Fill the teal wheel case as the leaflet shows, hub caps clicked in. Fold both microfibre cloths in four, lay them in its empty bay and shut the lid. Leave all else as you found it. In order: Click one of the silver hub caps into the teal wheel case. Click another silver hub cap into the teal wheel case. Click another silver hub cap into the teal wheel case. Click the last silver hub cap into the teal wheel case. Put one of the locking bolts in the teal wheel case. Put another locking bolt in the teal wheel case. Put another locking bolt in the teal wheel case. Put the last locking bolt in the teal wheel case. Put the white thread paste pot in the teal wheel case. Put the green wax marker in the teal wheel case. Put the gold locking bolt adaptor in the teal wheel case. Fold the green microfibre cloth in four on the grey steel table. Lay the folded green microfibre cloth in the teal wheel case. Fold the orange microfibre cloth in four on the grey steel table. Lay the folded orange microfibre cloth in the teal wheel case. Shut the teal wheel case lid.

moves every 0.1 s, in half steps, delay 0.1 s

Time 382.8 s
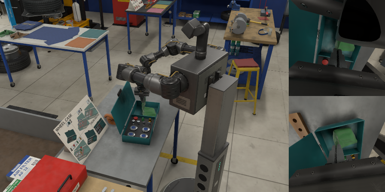C533 R495796708497599483598499481003e552698729 L492796691504599517598500481004e467698630

R470532506 L472532505e502520496
R472532505 L471532503e503520498
R475530505 L473530504501500502500e503520498
R496530501 L496530501e506520498
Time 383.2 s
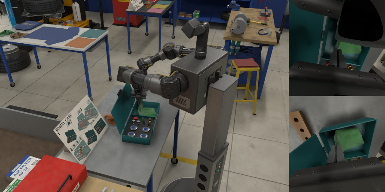C533 R489803710497598483598500481003e546703722 L486803692504599517598500481004e468702630

R518528498 L519530496e511520505
R531526496 L533526495
R535526495 L534526493
R533524495 L533526495
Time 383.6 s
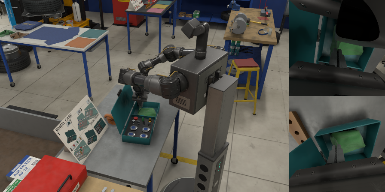C533 R493809709497599483598500481003e547707722 L489809691503598517598500481004e470706630

R532526493 L532526493
R532526493 L530526491
R530526494 L529526492
R519514496 L519516496
